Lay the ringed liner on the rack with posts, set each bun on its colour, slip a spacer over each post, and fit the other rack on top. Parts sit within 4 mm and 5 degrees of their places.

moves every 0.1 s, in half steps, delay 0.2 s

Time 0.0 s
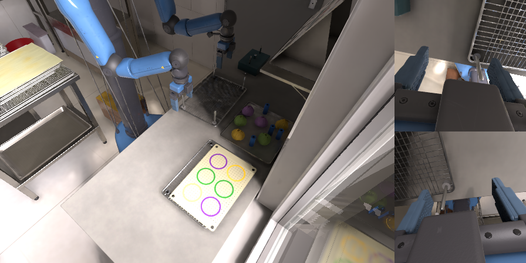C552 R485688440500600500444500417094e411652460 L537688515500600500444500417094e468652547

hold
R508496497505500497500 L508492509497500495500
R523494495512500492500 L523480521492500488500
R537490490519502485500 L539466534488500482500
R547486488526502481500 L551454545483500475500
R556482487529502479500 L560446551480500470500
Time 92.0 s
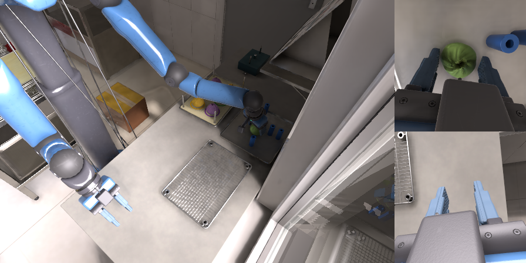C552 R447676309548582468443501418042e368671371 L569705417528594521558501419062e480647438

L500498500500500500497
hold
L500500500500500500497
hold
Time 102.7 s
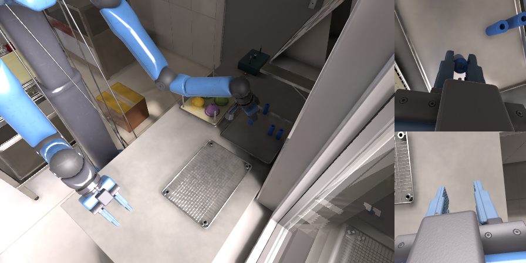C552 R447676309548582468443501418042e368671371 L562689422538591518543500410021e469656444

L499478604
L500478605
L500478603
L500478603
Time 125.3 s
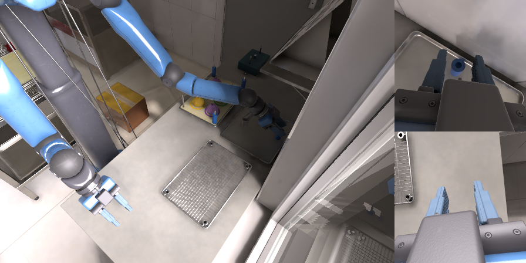C552 R447676309548582468443501418042e368671371 L594695405574564481475500403042e475653445

L500504500
hold
L498498501500500500476
L500500500
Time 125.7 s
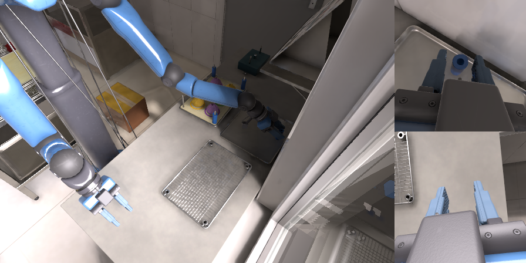C552 R447676309548582468443501418042e368671371 L594699406574564481475500403042e476653445

hold
hold
hold
hold
hold
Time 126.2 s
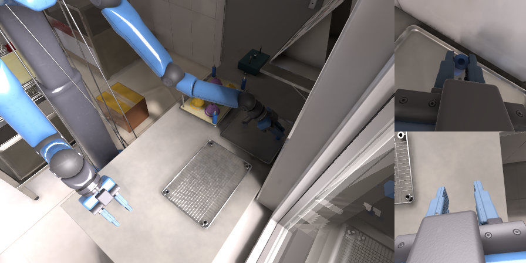C552 R447676309548582468443501418042e368671371 L594699406574564481475500403021e476652445

L500498500500500500496
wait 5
L495472503
L489444505
L468426514
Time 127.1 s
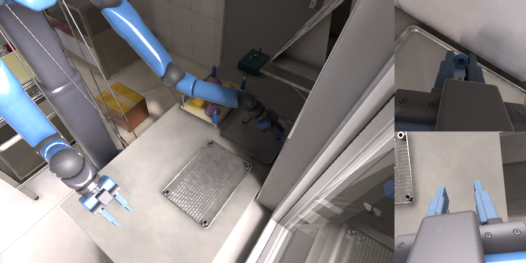C552 R447676309548582468443501418042e368671371 L594699406574564481475500403021e476652445

L445422522
L423434532
L412454537500498500500
L420472536500484500500
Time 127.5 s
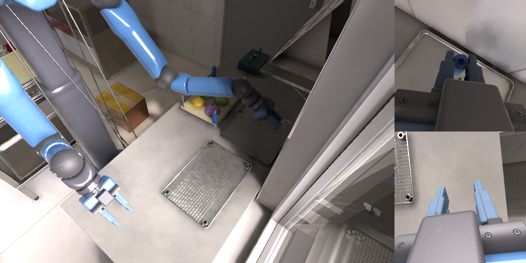C552 R447676309548582468443501418042e368671371 L585683409574564481475500403021e469657448

L434486534500468500500
L432494535500464500500
L422498537500466500500
L410498542500468500500
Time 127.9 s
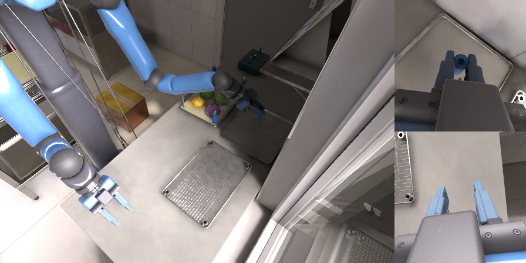C552 R447676309548582468443501418042e368671371 L568677417576564492490500400021e455665452

L401498546500472500500
L395498548500474500500
L393498549501474502500
L395498548501474502500
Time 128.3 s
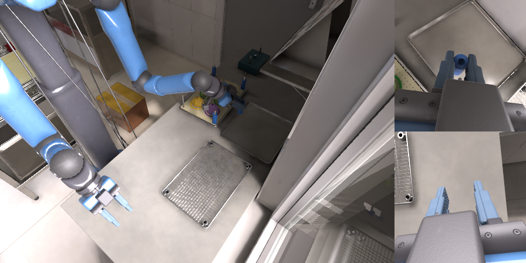C552 R447676309548582468443501418042e368671371 L548677426576564509512499401021e440669456

L395500548500474500500
L395500548500474500500
L395498548500474500500
L395498548503474501500
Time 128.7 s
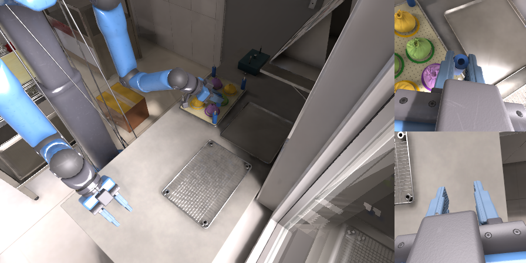C552 R447676309548582468443501418042e368671371 L524676436573564523531499405021e424671464

L395498548503476501500
L397498546500476500500
L402500543500476500500
L422500534500480500500
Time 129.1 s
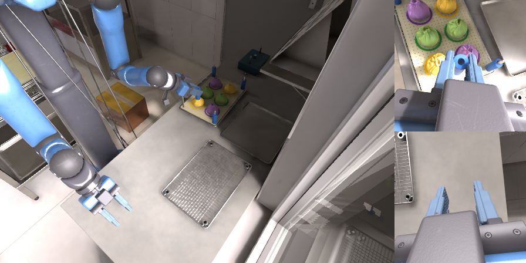C552 R447676309548582468443501418042e368671371 L501675447568564536547500412021e412670477

L449500524501486502500
L474500512
hold
hold
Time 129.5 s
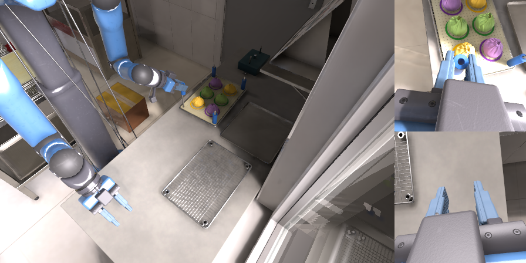C552 R447676309548582468443501418042e368671371 L486675453563564544558500418021e408667488

hold
L497510499
L497520499
L499524498
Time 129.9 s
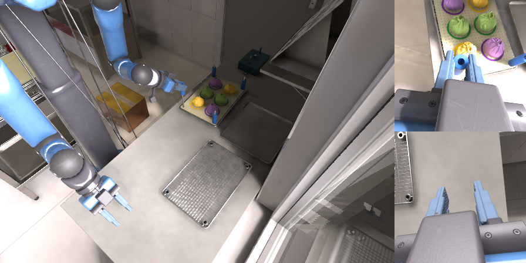C552 R447676309548582468443501418042e368671371 L486675453562564545558500419021e408667489

L500530500
L500542500
L500554500
L500558500
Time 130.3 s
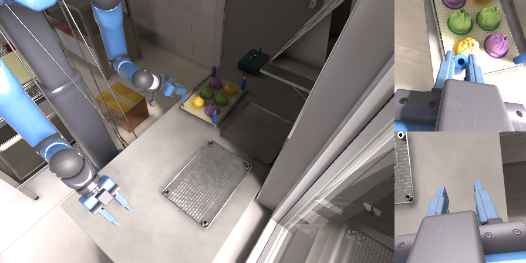C552 R447676309548582468443501418042e368671371 L486682453562564545558500419021e407666491

L500556500
L500544500
L500528500499500498521
L500514500
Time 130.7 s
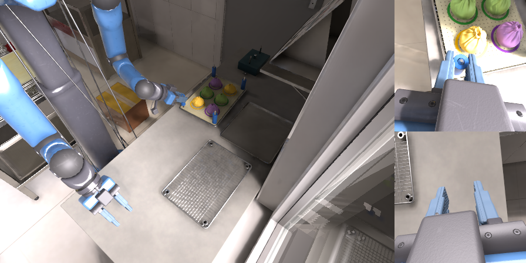C552 R447676309548582468443501418042e368671371 L486694453562564545558500419021e405665493

hold
hold
hold
hold
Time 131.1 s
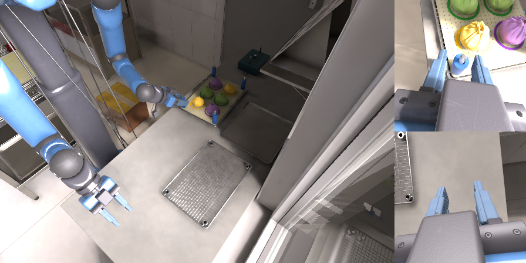C552 R447676309548582468443501418042e368671371 L486697453563564545558499419042e405664493

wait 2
R507480486 L499472498
R520464468500500500460 L501442497
R537466440501500502460 L506422487
R552476418501502502460 L512416471501502502460
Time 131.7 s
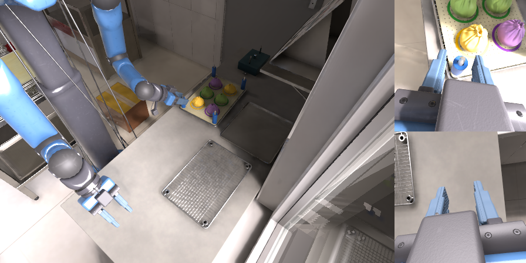C552 R448673307548582468443501418042e370671370 L486692453563564544558499419042e405665493

R558486407502504503500 L520442451501512502460
R557498405503504505500 L529474435499522503460
R556510406503504505500 L536494416501526504500
R553522410501504504500 L541500402501528504462
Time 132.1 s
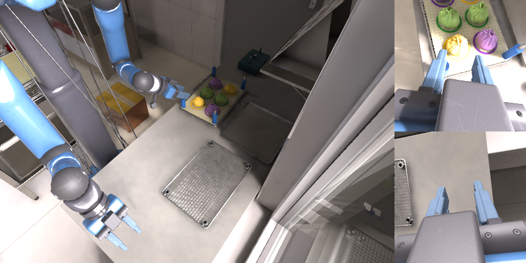C552 R459669289545584469442501419042e384667355 L489678445565565540553500415042e411668486

R548546420499504503460 L542500393501530504500
R541570432501502502500 L543500390501532504500
R528588451501502502500 L543500390498532504500
R516594470499502503500 L542500393498530504500
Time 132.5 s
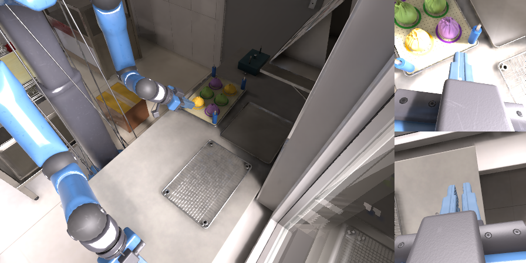C552 R470677270541586469440500420004e395659342 L498678423570567526533502406000e419671473

R508578487499502503500 L542500393501530504500
R503554498 L542500393501530504500
R498530501 L542500393498530504500
L541502394498530504500
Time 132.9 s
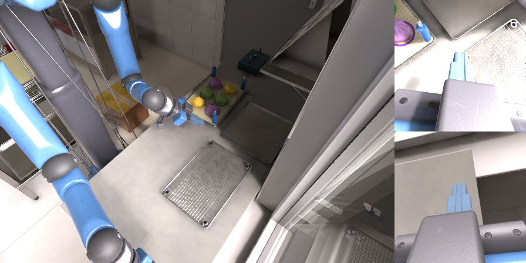C552 R474694264539587469439500421000e397657339 L508678399572569510511504401000e428671458

L541500392499532506500
R501500502 L541500392499532506500
L540502393499530506500
L540502393499530503500
